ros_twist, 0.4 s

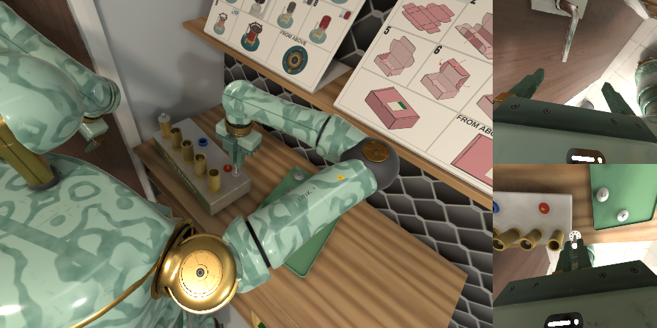R 411 -173 233, -1 -1 -100, -28 -96 1, 10. L 310 251 283, 2 67 -74, -25 -71 -65, 110. Base. Camera -32 -308 772, 63 15 -76, 32 -94 8

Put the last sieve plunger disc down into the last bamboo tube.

right_twist: {linear: {x: -0.011, y: 0.153, z: -0.027}, angular: {x: 0.01, y: -0.01, z: -0.02}}
right_gripper: {position: 0.000}
left_twist: {linear: {x: 0.000, y: 0.000, z: 0.000}, angular: {x: 0.00, y: 0.00, z: 0.00}}
left_gripper: {position: 0.110}
cmd_vel: {linear: {x: 0.000, y: 0.000}, angular: {z: 0.000}}
